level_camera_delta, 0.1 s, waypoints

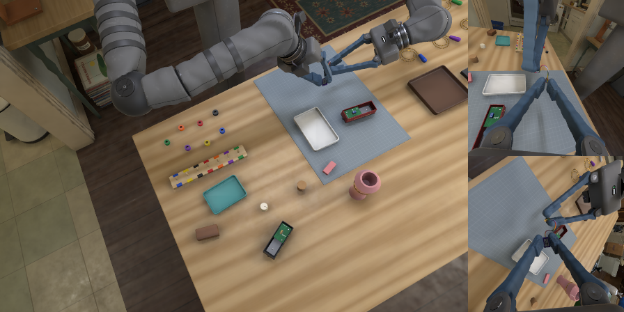R 180 720 541, 56 82 11, 83 -55 -10, 12. L 216 734 587, -90 40 -14, -18 -5 98, 4. Camera 858, -8 91 40, 100 9 0

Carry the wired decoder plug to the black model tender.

R502512503500501500520 L500492500500499501496
